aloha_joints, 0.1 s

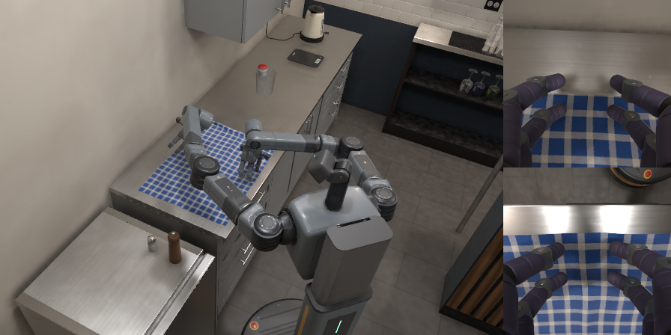R joints 84 15 -85 90 84 -94 -62, 627 84 945, 0 0 -100, -72 69 0, 55, tips 22 -37 175, 22 37 176, -22 37 176, -22 -37 176. L joints 94 28 -104 39 -110 68 -26, 909 376 955, 40 41 -82, 72 -70 0, 56, tips 22 38 176, 22 -37 176, -22 -38 176, -22 38 176. Torso joints 608. Camera -801 677 2449, 67 -28 -69, -33 -94 7
[1.643, 0.483, -1.807, 0.681, -1.916, 1.180, -0.455, 0.37, 0.022, 0.038, 0.176, 0.022, -0.037, 0.176, -0.022, -0.038, 0.176, -0.022, 0.038, 0.176, 1.469, 0.268, -1.478, 1.574, 1.471, -1.636, -1.079, 0.37, 0.022, -0.037, 0.175, 0.022, 0.037, 0.176, -0.022, 0.037, 0.176, -0.022, -0.037, 0.176, 0.608]

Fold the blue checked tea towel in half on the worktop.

[1.626, 0.465, -1.807, 0.655, -1.918, 1.171, -0.448, 0.37, 0.022, 0.038, 0.176, 0.022, -0.038, 0.176, -0.022, -0.038, 0.175, -0.022, 0.038, 0.176, 1.459, 0.269, -1.485, 1.563, 1.462, -1.625, -1.090, 0.36, 0.022, -0.037, 0.175, 0.022, 0.038, 0.176, -0.022, 0.037, 0.175, -0.022, -0.038, 0.175, 0.608]
